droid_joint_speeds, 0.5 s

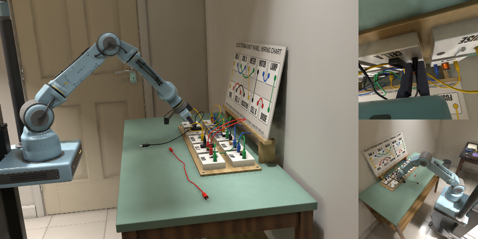R joints -24 47 -15 94 15 7 -1, 708 139 857, 57 1 -82, -1 100 1, 11. Torso joints 473. Base. Camera 468 -1476 1304, 10 96 -25, 99 -12 -6

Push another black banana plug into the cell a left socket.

[0.00, 0.00, 0.00, 0.01, 0.01, -0.03, 0.01, 0.65, 0.001, 0.000, 0.000, 0.000]
